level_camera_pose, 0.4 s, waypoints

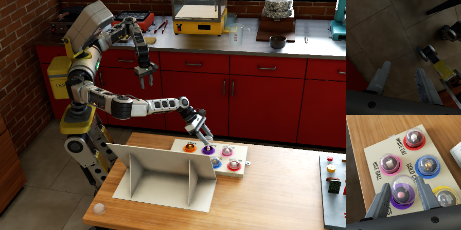R 90 1087 1436, 56 79 -26, -43 0 -90, 45. L -220 1061 1944, 0 100 0, -81 0 -58, 45. Base. Camera 2034, -4 55 84, 100 7 0
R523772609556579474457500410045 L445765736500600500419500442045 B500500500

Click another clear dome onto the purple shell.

R522778614560575471455501410036
